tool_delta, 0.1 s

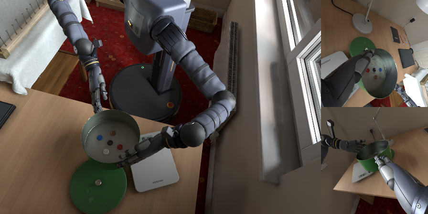R -78 719 495, 82 54 -22, -29 5 -96, 32, tips 55 104 75, 30 144 93, 4 157 97, -18 145 97, -40 121 88. L -18 666 304, -72 33 61, 37 -56 74, 30, tips 56 -104 75, 27 -143 97, 5 -153 102, -18 -145 97, -40 -123 85. Camera 842, 12 84 53, 99 -14 0

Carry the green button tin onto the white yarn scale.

R524495540509502494498t501500500i505500500m505497504r500500500l500502498 L477519471499503499485t500500500i501505506m500506506r503512512l500501500
